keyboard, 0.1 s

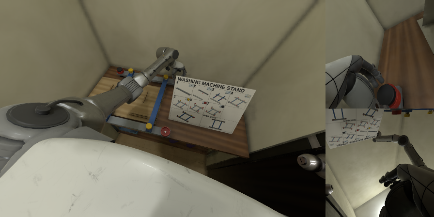R 280 527 -153, 50 -82 28, -60 -9 80, 104, tips 9 -10 133, 25 112 135, 7 113 135, -11 113 131. L 119 628 670, 2 100 0, -97 2 -23, 47, tips 13 -18 134, 26 -82 136, 6 -81 135, -11 -47 60. Base. Camera 719, 0 85 53, 100 0 0

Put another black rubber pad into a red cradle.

L> a19 r2 s6 q1 z12 ring 0 0 1
